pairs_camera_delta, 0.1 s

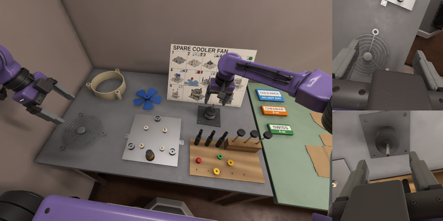R 231 -44 709, 0 59 81, 99 11 -8, 72. L -348 -9 512, 38 54 75, 3 80 -59, 94. Base. Head 8 54. Camera 682, 0 -59 -81

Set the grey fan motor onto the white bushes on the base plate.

R: position x=+2 y=+0 z=+5 rotation rx=+0.2 ry=+0.2 rz=-0.1 | L: position x=-1 y=+0 z=+0 | base forward=+0 left=+0 turn_left=+0.0
